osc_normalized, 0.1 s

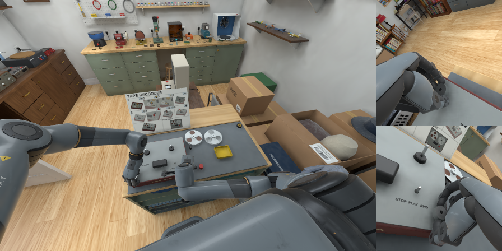R 401 -107 66, 0 0 -100, 88 -47 0, 14, tips 17 24 108, 26 66 109, 6 44 75, -13 41 66. L 438 158 84, 0 0 -100, 80 -60 0, 22, tips 17 -27 124, 25 -66 125, 6 -65 125, -14 -65 121. Base. Head -19 49. Camera 124 -26 754, 62 -22 -75, -33 -94 0

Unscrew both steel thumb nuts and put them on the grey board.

[0.000, 0.000, 0.000, 0.000, 0.000, 0.000, 0.77, 0.001, 0.010, 0.000, -0.001, -0.012, 0.000, 0.000, 0.000, 0.000, 0.000, 0.000, 0.000, 0.000, 0.000, 0.000, -0.001, 0.000, 0.005, 0.65, 0.000, 0.012, 0.001, -0.001, 0.014, 0.000, 0.000, 0.012, 0.000, 0.001, 0.011, 0.000, 0.000, 0.000, 0.000, 0.000, 0.000]
